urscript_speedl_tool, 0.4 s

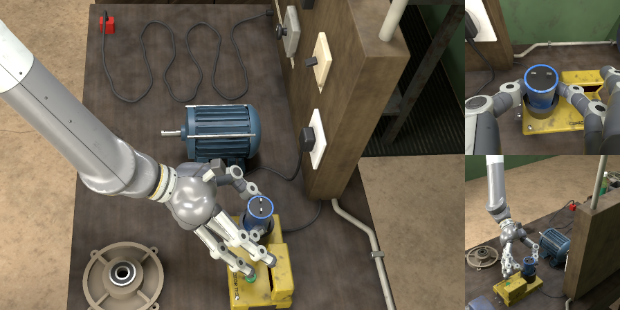R 112 853 460, 87 49 0, -1 2 -100, 38, tips 0 -34 175, 30 95 176, 0 27 177, -30 95 176. Camera 960, 7 82 57, 100 -8 0

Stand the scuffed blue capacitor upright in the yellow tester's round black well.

speedl(in_tool([0.000, 0.000, 0.000, 0.00, 0.00, 0.00]), a=5)
rq_move(186)
set_thumb([0.000, -0.081, 0.027])
set_index([0.000, 0.000, 0.000])
set_middle([0.000, 0.113, 0.053])
set_ring([0.000, 0.000, 0.000])
